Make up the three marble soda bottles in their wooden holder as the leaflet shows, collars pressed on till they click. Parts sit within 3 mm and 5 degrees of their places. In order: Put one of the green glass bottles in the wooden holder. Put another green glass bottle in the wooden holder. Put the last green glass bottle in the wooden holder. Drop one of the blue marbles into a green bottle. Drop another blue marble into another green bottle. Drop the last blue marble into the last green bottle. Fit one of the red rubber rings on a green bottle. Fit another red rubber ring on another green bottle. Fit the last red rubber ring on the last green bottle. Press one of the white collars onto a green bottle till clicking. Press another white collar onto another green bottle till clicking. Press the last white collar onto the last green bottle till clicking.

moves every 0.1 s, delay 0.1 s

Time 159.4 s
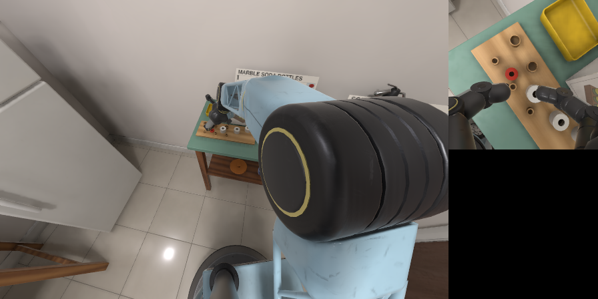C555 R487651396478590538575490566033t500470658i530625656m500527660r470625657e524535269 E583555

R485516505501499500500
R493513502
R498507500
hold
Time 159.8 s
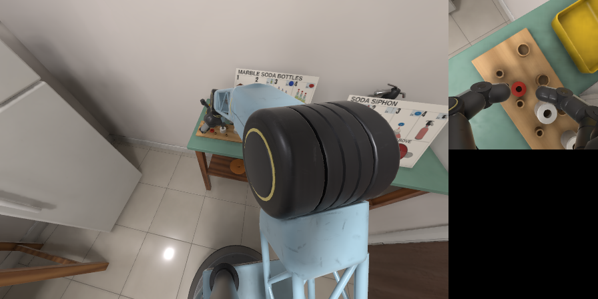C555 R482656398478590539574489566033t500470658i530625656m500527660r470625657e521538272 E583555

hold
R500500500
R500501500
R500506500
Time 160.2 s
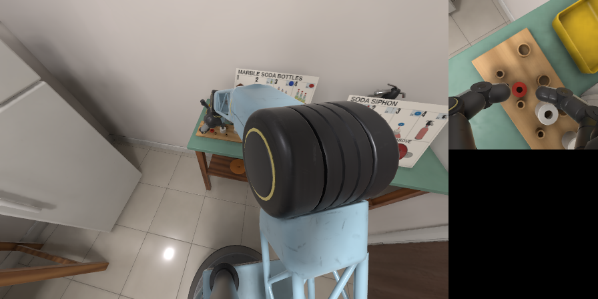C555 R482657398478589539574489566033t500470658i530625656m500527660r470625657e522539273 E583555

R500512500
R500515500
R500514500
R500512500
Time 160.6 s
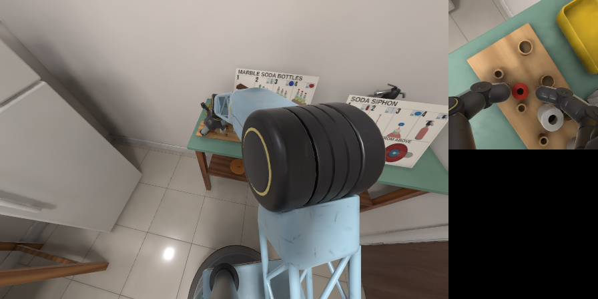C555 R482662398478590539574489566033t500470658i530625656m500527660r470625657e521540274 E583555

R500510500
R500506499
hold
Rm500500501
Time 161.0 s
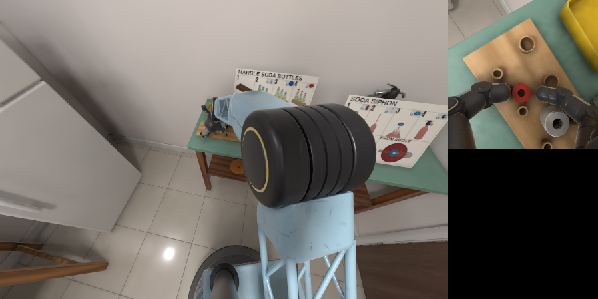C555 R482665398478589539574489566032t500471657i530625656m500526659r470625657e521542276 E583555

R500502500t500501500
Rt500504500m500496501
hold
Rt500504501m500496501
Rm500495500
Rt500503501m500495500
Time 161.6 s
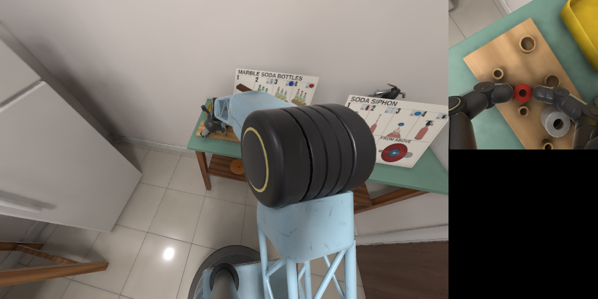C555 R482665398478589539574489566023t500475657i530625656m500522660r470625657e521542276 E583555

Rt500499501m500499500
Rt500499500i500497502m500499499r500498502
Ri500495505r500496503
Rt500501500i500495504m500497499r500496503
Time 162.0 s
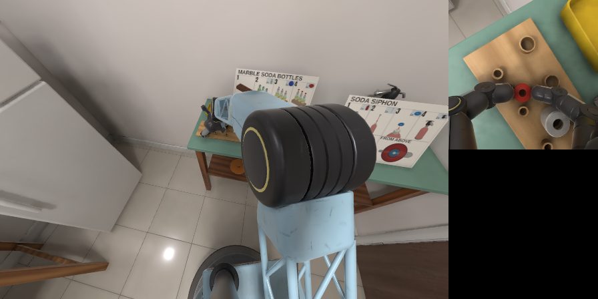C555 R482665398478589539574490566022t500475657i530623658m500521660r470623659e522542276 E583555

Ri500494505r500497503
Rr500496504
Ri500497502r500495504
R500500500r500499501
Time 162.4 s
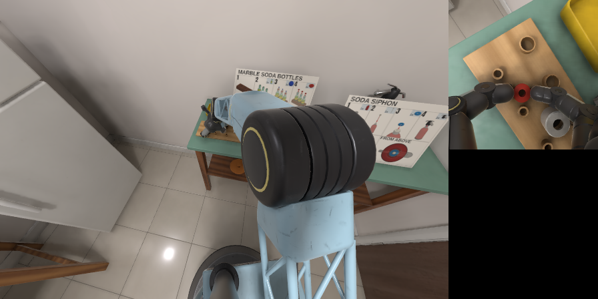C555 R482665398478589539574490566021t500475657i530617663m500520660r470618663e522542276 E583555

R501493500i500499501
R503485500
R510475499500501500500t500502500
R519470498500502500500t500502499
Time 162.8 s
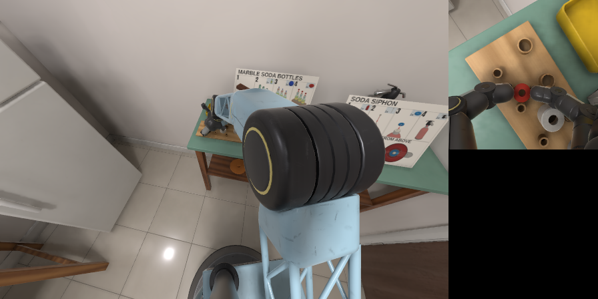C555 R483661398478590539574489566021t500475658i530616664m500519660r470619662e522541275 E583555

R530468497500504501500
R539469496500505501500
R543468496500505500500
R543468495499505500500t500501500m500498499
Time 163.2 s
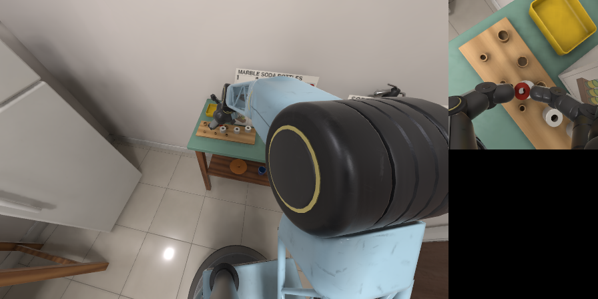C555 R499645396480589541579490561018t500477657i530616664m500518660r470619662e529532266 E583555

R543468495499506500500
R542470496499505500500t500503501i500509493m500498501r500506495e510488484
R526480498500503500500t500505501m500496501
Rm500496501
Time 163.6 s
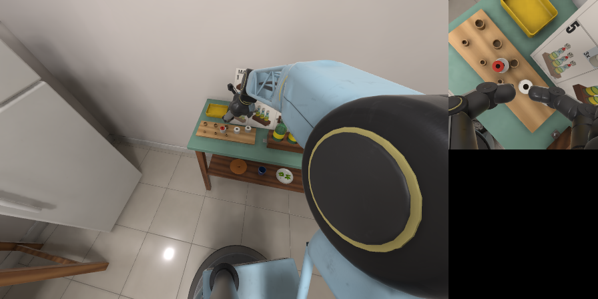C555 R515633395483589542583490555014t500479658i530623658m500516660r470622659e534526260 E583555

Rt500505500m500495500
R500501500t500504500m500495500
Rt500504500m500495500
Rt500504500m500495500
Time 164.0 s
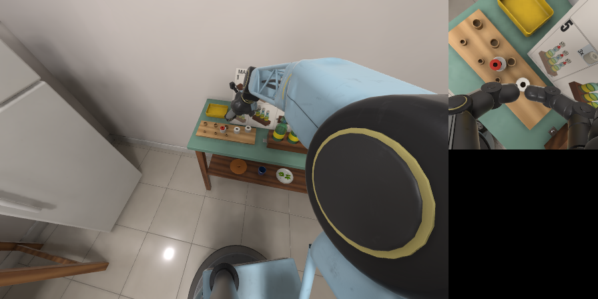C555 R516633394483589542583490555003t500484658i530624658m500510660r470623659e534526259 E583555

Rt500505500
Rt500505500e505500500
Rt500505500e511500501
Rt500501498i500500499m500497498r500501499e514501501
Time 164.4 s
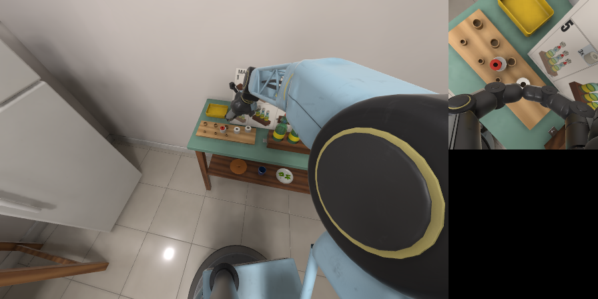C555 R516634394483589542583490555000t500488659i530624658m500508661r470623659e535527259 E583555

Rt500501498i500498501m500496498r500499501e515501501
Ri500498502r500498502e515502501
Rr500498502e515502501
Ri500502498e516502501
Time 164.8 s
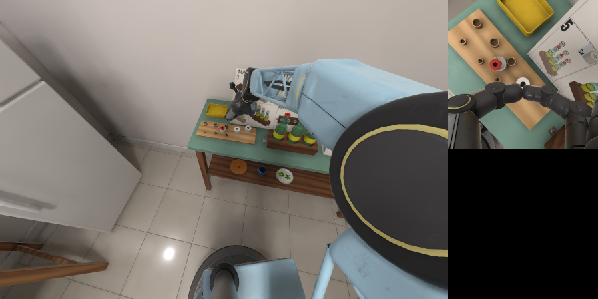C555 R516634394483589542583490555000t500488658i530619662m500507660r470621660e542527260 E583555

Ri500500499r500498501e516502501
Re515503501
Re515503502
Rt500501499m500498499e516504502
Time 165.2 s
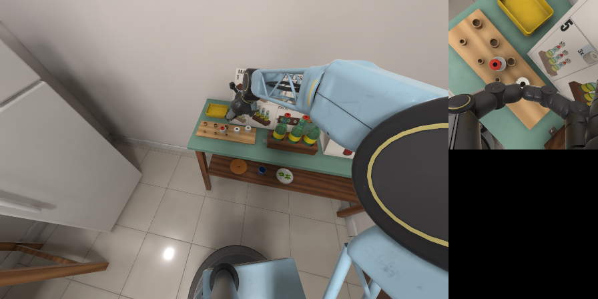C555 R516633394483589542583490555000t500487658i530615665m500507660r470615665e547528260 E583555

Ri500505496r500505496e516504502
Re516505502
Rt500501499i500503497r500503497e515504502
R498501500500502500500t500497500i500505496m500503500r500505496
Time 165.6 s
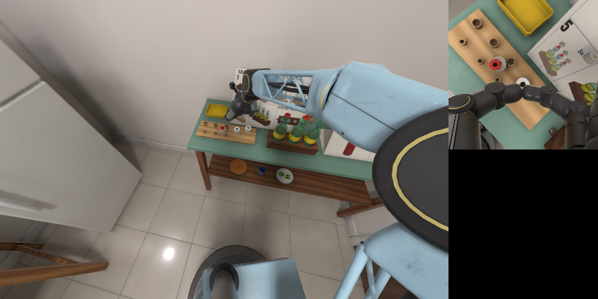C555 R516633395483589542583490555000t500487658i530615665m500507660r470616665e555530261 E583555

R496503500500505501500t500489500i500509492m500513500r500508493
R493505500500508501500t500483500i500509492m500520500r500509492
R492506500500511501500t500485501i500508493m500517500r500505496
R489509501500514501500i500503497r500505496
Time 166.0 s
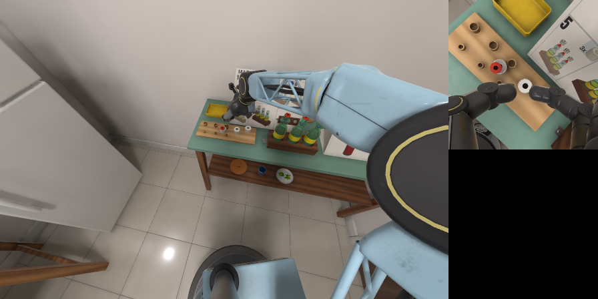C555 R513636395486589543589492545027t500474658i530620661m500524660r470620661e551530262 E583555

R488510501500516501500i500505496r500505496
R487511501500517501500t500498500m500502500
R487510501500518500500t500499499
R487511501501518500500
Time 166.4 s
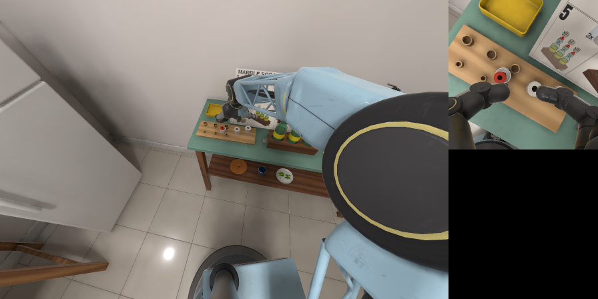C555 R508641396496589545598494521036t500469658i530624657m500528660r470624657e538530263 E583555

R486511501501518501500
R487511501500517501500e471506505
R487510502500517500500e471507505
R488510501500516500500
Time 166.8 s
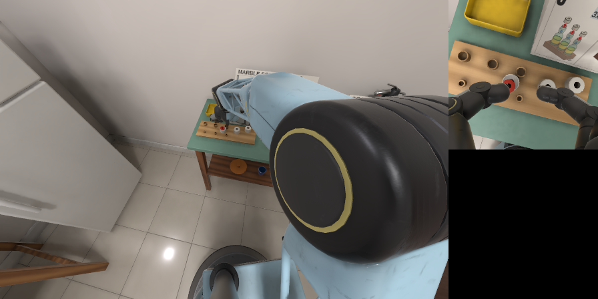C555 R502645396506589545600496495036t500469658i530625657m500529660r470625657e525532265 E583555

R488508501501514500500
R491507501501512500500
R493506501500509500500
R496508500500505500500
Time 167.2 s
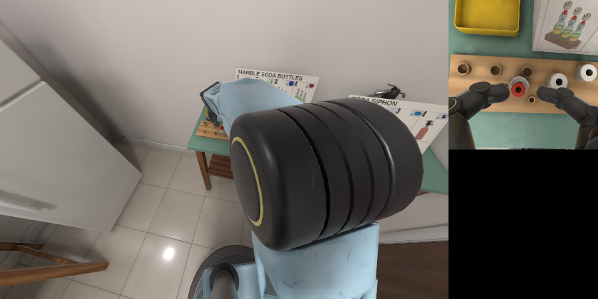C555 R499648397512589544598497478036t500469658i530625657m500529660r470625657e517534267 E583555

R499510500500503500500
R499507499
hold
hold
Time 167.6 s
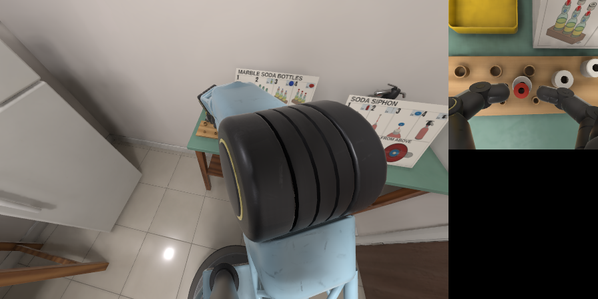C555 R498652397514589543597497474036t500469658i530625657m500529660r470625657e514536268 E583555

hold
R500507500
R500514499
R500516499
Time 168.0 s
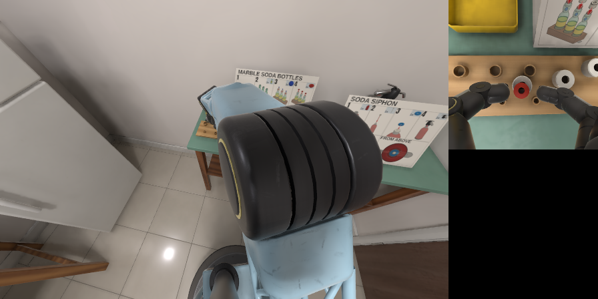C555 R498655397514589543597497474036t500469658i530625657m500529660r470625657e513537269 E583555

R500513499
R500511500
R500511500
hold
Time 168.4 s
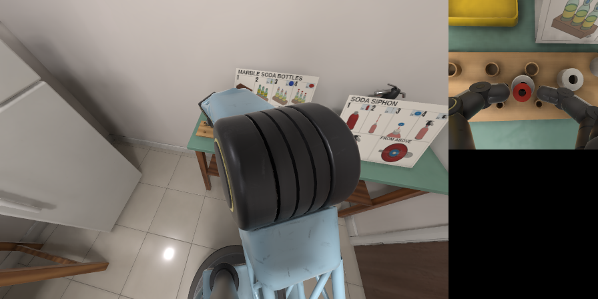C555 R498660397514589543597497474036t500469658i530625657m500529660r470625657e512539271 E583555

R500502499
hold
Rt500504500m500496500
Rt500505500m500495500
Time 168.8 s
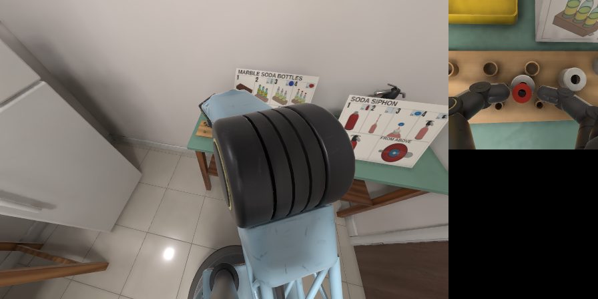C555 R498661397514589543597497474036t500469658i530625657m500529660r470625657e512539271 E583555

Rt500505500m500495500
Rm500495500
Rt500502500m500495500
Rt500498500m500498499
Rt500499499i500497503m500498498r500496503
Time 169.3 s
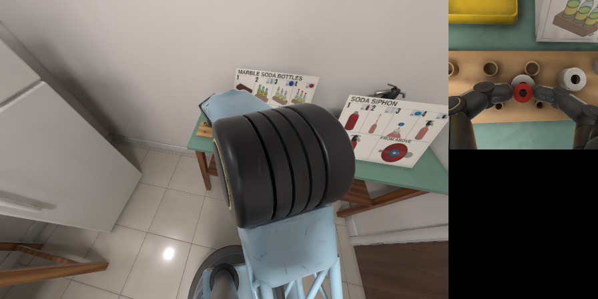C555 R498661397514589543597497474026t500474658i530625657m500523661r470625657e512539271 E583555

Rt500501499i500495504m500496498r500494505
Ri500495504m500497499r500493506
Ri500496503r500493505
Ri500494504r500494504
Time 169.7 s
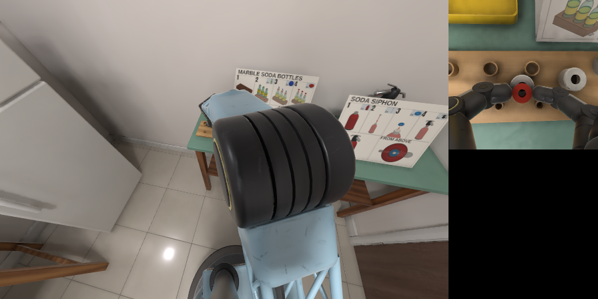C555 R498661397514589543597497474026t500473657i530619661m500522660r470618662e512539271 E583555

Ri500494504
Rr500499501
Rt500501500i500501500m500499500
Rt500500499i500503498m500499500r500501500
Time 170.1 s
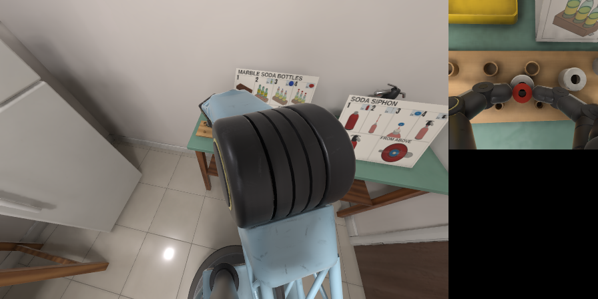C555 R498661397514589543597497474026t500473658i530614665m500522660r470614665e512539271 E583555

Rt500499500i500503498m500501500
hold
Rt500498500m500502500
Ri500503498m500503500r500503497
Rt500499501i500505496r500506495
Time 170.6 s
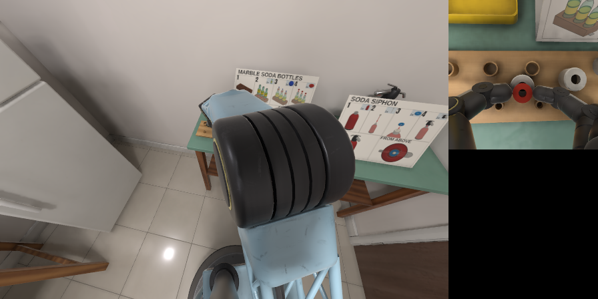C555 R498661397514589543597497474028t500472657i530617663m500524660r470615665e512539271 E583555

Ri500505496r500508494
R500498500i500504496r500506495
R500497500t500501500r500504497
Rt500505500i500502498m500496500r500503498
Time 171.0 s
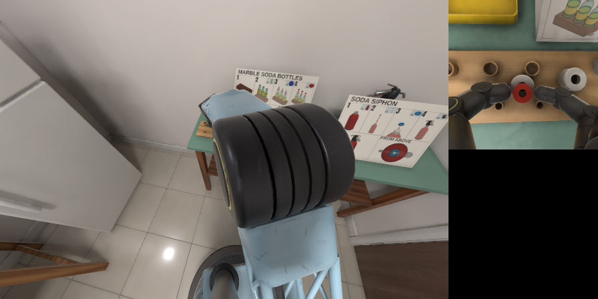C555 R498661397514589543597497474031t500471658i530623659m500526660r470622659e512539271 E583555

Rt500506500m500495500
R500499499m500495500
Rt500499500m500499500
Rt500500499i500497503m500497498r500499500
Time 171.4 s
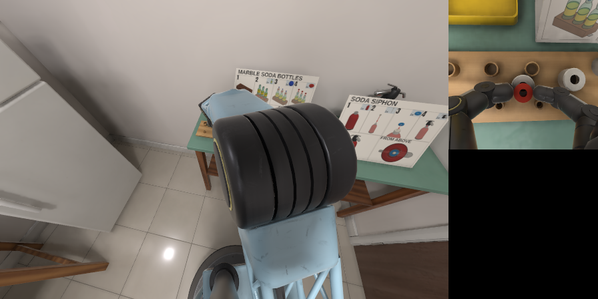C555 R498660397514589543597497474025t500475659i530625657m500523661r470624658e512539271 E583555

Ri500493506r500498502
Rt500502499i500493506m500496499r500497502
Rm500497499r500499501
Ri500496503
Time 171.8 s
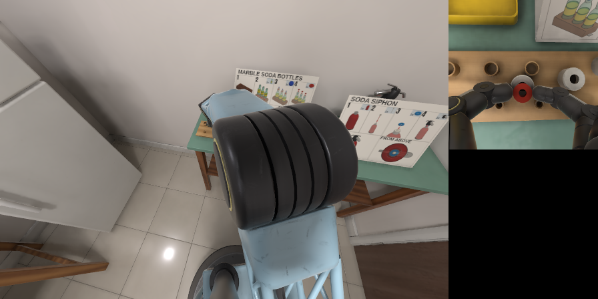C555 R498660397514589543597497474025t500474658i530619662m500522660r470619662e512539271 E583555

Ri500496503r500501499
hold
R500499500
R500498500i500498501r500498501
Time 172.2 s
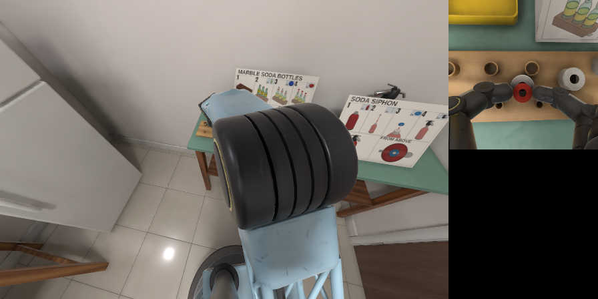C555 R498660397514589543597497474025t500474658i530615665m500522660r470618663e512539271 E583555

R500497500
R500497500r500496502
R500497500
R500497499
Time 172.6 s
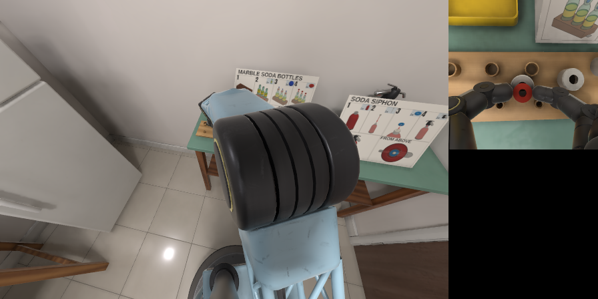C555 R498659397514589543597497474025t500474658i530613666m500522660r470615665e512539270 E583555

R500497499
hold
hold
hold
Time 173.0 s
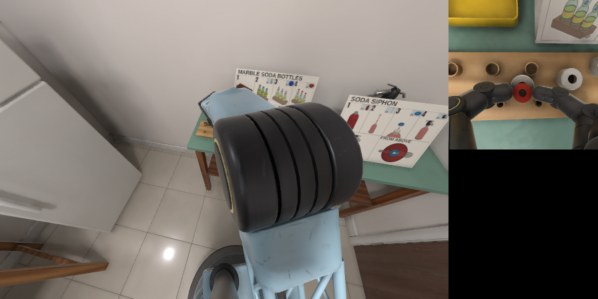C555 R498658397514589543597497474025t500474658i530613666m500522660r470613665e512538270 E583555

R501501500
R501503500
R500504500
R500503499t500502499m500498499r500500501
R500502499t500501500m500499500r500500501
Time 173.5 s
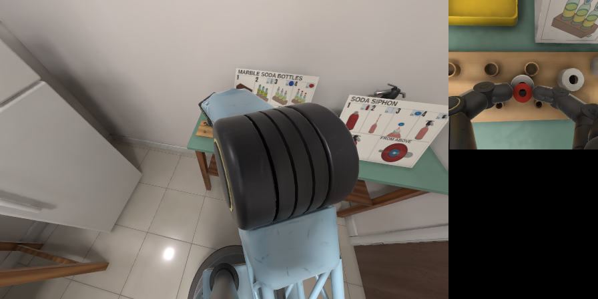C555 R498660397514589543597497474025t500474658i530613666m500522660r470613665e512539271 E583555

Rt500499500m500501500r500499500
Rr500499500
Rt500498500m500502500
Ri500504497m500503500r500505497
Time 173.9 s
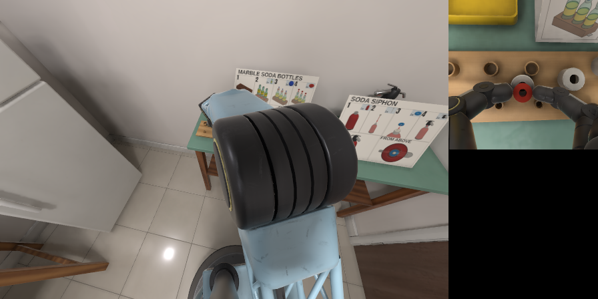C555 R498660397514589543597497474026t500473658i530613666m500523660r470612666e512539271 E583555

Ri500508494r500508494
Ri500509493r500509494
R500499500i500507495r500507495
R500498500i500504497r500504497
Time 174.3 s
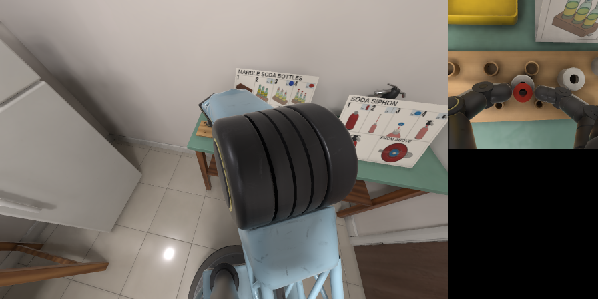C555 R498660397514589543597497474030t500472658i530622659m500526661r470623659e512539271 E583555

R500497500t500503500i500502498m500498500r500502498
R500497500t500506500i500501499m500494500
hold
Rm500494500
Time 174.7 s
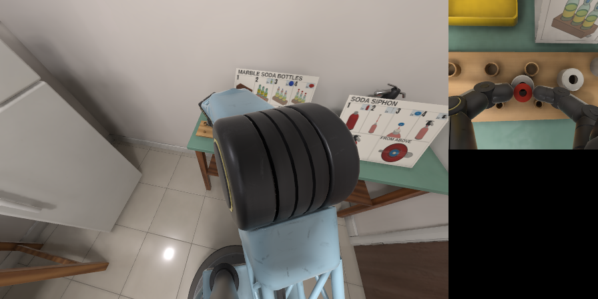C555 R498659397514589543597497474024t500475658i530624657m500522661r470622659e512539270 E583555

Rt500499499m500498499
Rt500499499i500496504m500497498r500500499
Rt500501499i500494505m500496498r500499501
Rt500502499i500494505m500497499r500499501
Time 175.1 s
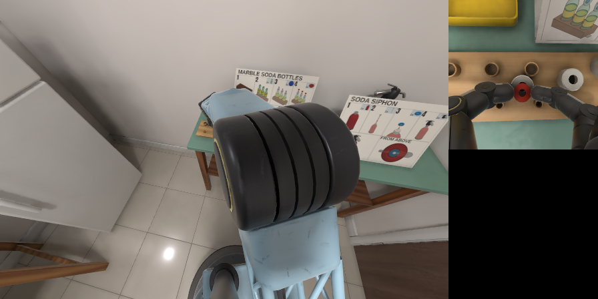C555 R498659397514589543597497474021t500475658i530622660m500520660r470619662e512538270 E583555

Ri500496503r500499500
Ri500495503
Rt500502499i500495504r500499501
R500498499r500496503
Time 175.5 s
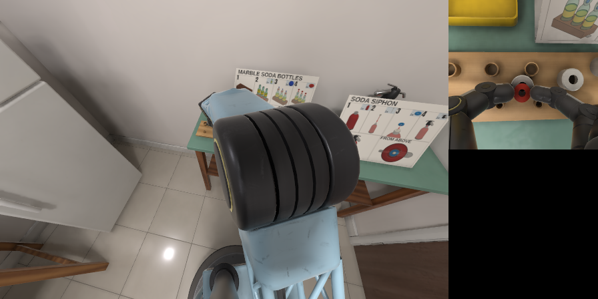C555 R498659397514589543597497474020t500476658i530615664m500519660r470618662e512539270 E583555

R500492499
R501483499i500498501r500498501
R505473498i500499500r500498501
R511467495500501500500e514486487
